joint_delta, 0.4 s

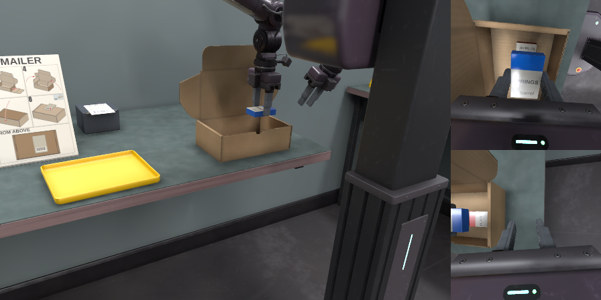R joints 61 80 -90 128 -40 -26 118, 413 -237 133, 41 22 -89, 11 -98 -19, 34. L joints 89 0 -109 84 -71 0 84, 421 -62 122, 0 1 -100, -100 0 0, 48. Torso joints 793. Base. Camera -514 631 447, 79 -48 -37, -50 -86 4

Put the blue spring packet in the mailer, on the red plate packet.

R501501501500500502500500 L482497487484518490488490 B500500500
